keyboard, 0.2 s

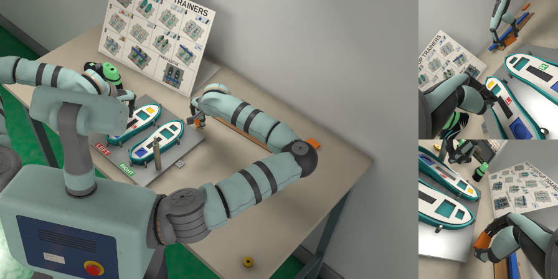R -25 1129 1013, 0 100 0, -39 0 92, 35, tips 13 15 104, 18 62 105, 3 63 105. L -240 1108 1020, 0 100 0, -69 0 -72, 0, tips 11 -39 101, 20 -41 105, 2 -42 105. Base. Camera 1195, 1 77 64, 100 -1 0

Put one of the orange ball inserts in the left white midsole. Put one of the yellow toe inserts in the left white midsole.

R> a24 r4 w6 q3 x15 L> r27 z21 thumb -1 18 1 index 2 -17 1 middle 0 -15 1
